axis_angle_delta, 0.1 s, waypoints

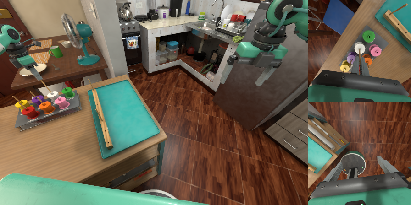R 522 -247 325, 0 0 -100, 0 -100 0, 110. L 594 691 206, 0 0 -100, -46 -89 1, 5. Base. Camera 134 12 581, 68 9 -72, 13 -99 0

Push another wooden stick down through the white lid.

right position: 0.0 0.0 0.0; rotation: 0.69 -0.72 0.06 0.1
left position: 0.0 0.0 -1.0; rotation: 0.91 0.36 0.22 0.5; gripper: 0.0
base: 0.0 0.0 0.0
